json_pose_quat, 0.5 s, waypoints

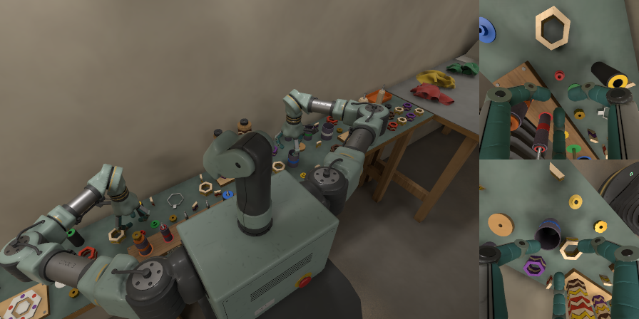R 444 -456 115, 0 0 -100, -16 99 1, 60, tips 0 -38 140, 33 19 139, -33 19 140. L 485 239 89, -1 1 -100, 100 -1 -1, 28, tips 0 22 133, 19 -11 133, -19 -11 133. Base. Camera -230 152 924, 64 -33 -69, -52 -85 -7
{"right": {"position": [0.444, -0.456, 0.115], "rotation": [0.002, 0.080, -0.997, -0.002], "gripper": 0.060, "thumb": [0.000, -0.038, 0.140], "index": [0.033, 0.019, 0.139], "middle": [-0.033, 0.019, 0.140]}, "left": {"position": [0.485, 0.239, 0.089], "rotation": [0.005, -0.711, -0.703, -0.001], "gripper": 0.028, "thumb": [0.000, 0.022, 0.133], "index": [0.019, -0.011, 0.133], "middle": [-0.019, -0.011, 0.133]}, "base": [0.000, 0.000, 0.000]}

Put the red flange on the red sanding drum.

{"right": {"position": [0.448, -0.479, 0.113], "rotation": [0.001, 0.080, -0.997, 0.001], "thumb": [0.000, -0.038, 0.139], "index": [0.033, 0.019, 0.140]}, "left": {"rotation": [0.004, -0.710, -0.704, -0.001], "thumb": [0.000, 0.023, 0.133]}}
